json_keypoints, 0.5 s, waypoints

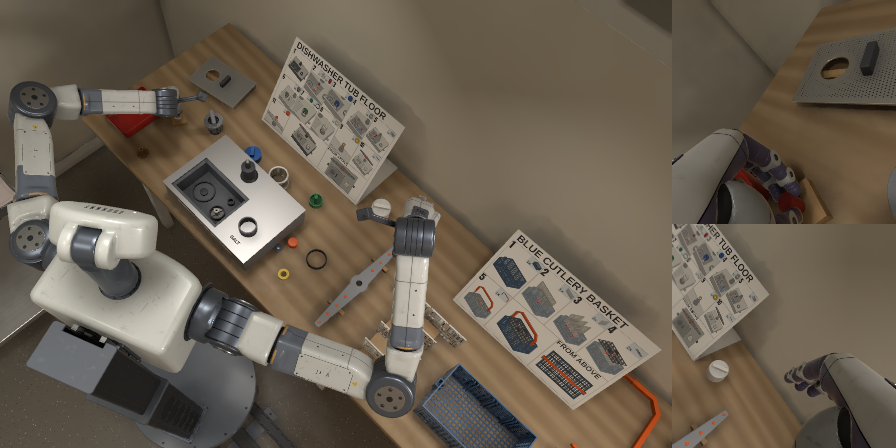R 404 -476 385, 0 0 -100, 100 0 0, 96, tips 15 -12 123, 21 106 124, 4 106 125, -13 107 122, -28 104 102. L 658 290 43, 0 0 -100, -80 -60 0, 9, tips 15 -35 124, 24 -57 126, 6 -61 125, -10 -41 62, -21 -40 55. Base. Camera -141 -440 1478, 41 9 -91, 37 -92 8
{"right": {"points": [404.5, -476.3, 505.2, 346.5, -476.3, 385.2, 462.5, -476.2, 385.2], "thumb": [14.9, -12.0, 123.1], "index": [21.1, 105.7, 124.2], "middle": [3.9, 106.3, 125.3], "ring": [-12.5, 106.7, 121.6], "little": [-28.1, 104.4, 102.2]}, "left": {"points": [657.9, 289.9, 163.2, 646.3, 281.1, 43.2, 669.6, 298.7, 43.2], "thumb": [14.8, -35.0, 123.5], "index": [24.1, -57.3, 125.5], "middle": [6.1, -61.1, 125.0], "ring": [-9.8, -40.6, 61.6], "little": [-20.8, -40.2, 55.5]}, "base": [0.0, 0.0, 0.000]}

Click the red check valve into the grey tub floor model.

{"right": {"points": [404.3, -476.3, 505.3, 346.4, -476.4, 385.3, 462.4, -476.3, 385.3]}, "left": {"points": [634.1, 257.3, 246.1, 626.7, 250.8, 126.0, 642.7, 262.8, 126.1], "thumb": [16.6, -50.7, 118.2], "index": [22.4, -50.1, 123.1], "middle": [5.4, -52.7, 121.0], "ring": [-9.8, -41.0, 57.3], "little": [-21.2, -41.2, 51.5]}}
